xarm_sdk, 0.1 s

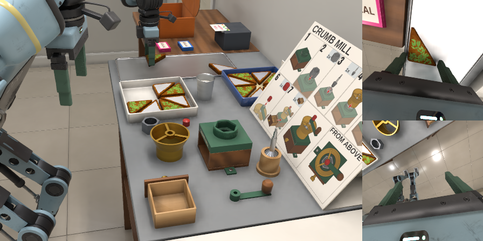R 354 -319 235, 0 0 -100, 0 -100 0, 110. L 450 305 25, 0 0 -100, 23 -97 0, 80. Base. Camera 552 -973 580, 1 84 -54, 100 1 4
right.set_servo_cartesian([354.2, -319.3, 235.2, 180.0, -0.1, 0.0])
right.set_gripper_position(850)
left.set_servo_cartesian([449.8, 304.7, 25.0, -179.8, -0.1, 13.5])
left.set_gripper_position(620)
base.move(0.0, 0.0, 0.0)

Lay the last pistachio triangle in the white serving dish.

right.set_servo_cartesian([354.1, -319.4, 235.2, 180.0, -0.1, 0.0])
left.set_servo_cartesian([449.7, 304.7, 21.0, -179.9, -0.2, 13.5])
left.set_gripper_position(581)
